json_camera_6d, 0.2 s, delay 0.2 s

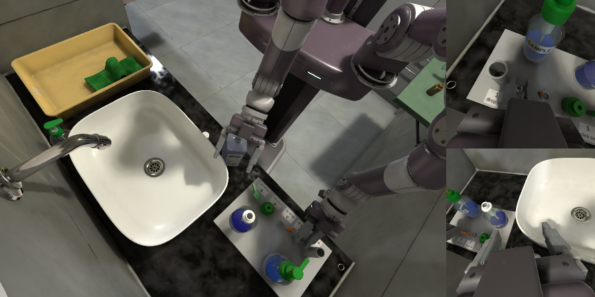R 28 33 596, -37 89 28, -91 -40 6, 88. L 243 279 650, -49 79 38, -81 -57 14, 21. Base. Camera 1476, 13 -41 -90
{"right": {"position": [0.028, 0.033, 0.596], "rotation": [-0.166, 0.235, -0.958, -0.914, -0.402, 0.060], "gripper": 0.088}, "left": {"position": [0.243, 0.279, 0.650], "rotation": [-0.327, 0.237, -0.915, -0.811, -0.567, 0.143], "gripper": 0.021}, "base": [0.000, 0.000, 0.000]}

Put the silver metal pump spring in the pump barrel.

{"right": {"position": [0.028, 0.034, 0.596], "rotation": [-0.167, 0.235, -0.958, -0.914, -0.402, 0.060], "gripper": 0.088}, "left": {"position": [0.243, 0.279, 0.650], "rotation": [-0.323, 0.233, -0.917, -0.811, -0.568, 0.141], "gripper": 0.010}, "base": [0.000, 0.000, 0.000]}
